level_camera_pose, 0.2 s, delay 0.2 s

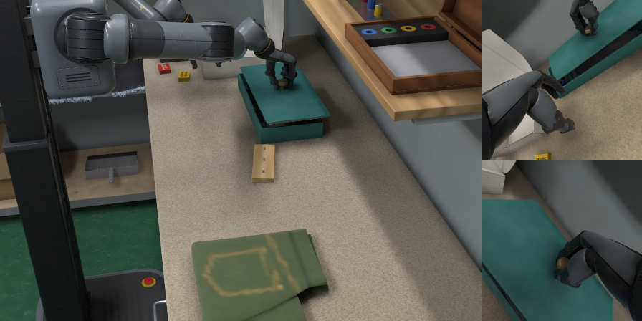R 102 891 1877, 5 100 -4, 87 -3 49, 10, tips 17 32 123, 25 60 124, 6 57 124, -14 43 56. L -134 876 2017, 0 100 0, -97 1 -24, 60, tips 17 -9 124, 27 -85 125, 6 -85 125, -13 -40 67. Base. Camera 1805, -1 53 85, 100 3 0
R525723719505600496587497549010t500500500i500500500m500500500r500500500 L467719754500600500403501476060t500500500i500500500m500500500r500500500 B500500500

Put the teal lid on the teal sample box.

R522725730506600496588497548000t502522492i499489496m500487494 L466719754500600500403501476060i501500500
